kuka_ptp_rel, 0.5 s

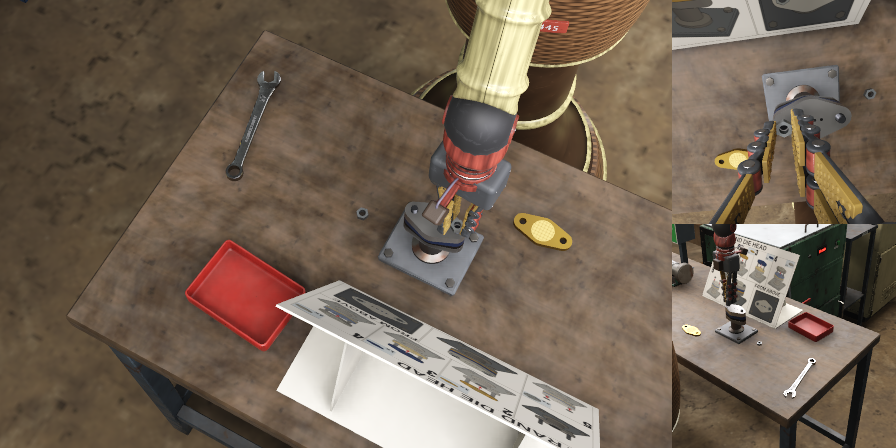R joints 12 24 40 88 0 27 -167, 562 -107 141, -1 0 -100, -42 -91 0, 16. Torso joints 375. Camera 1139 -166 1356, -41 -8 -91, -15 99 -2

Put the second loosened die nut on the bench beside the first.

PTP_REL {A1 1.17, A2 -2.85, A3 -0.33, A4 2.06, A5 -0.40, A6 1.05, A7 4.55}
GRIP(6.6)
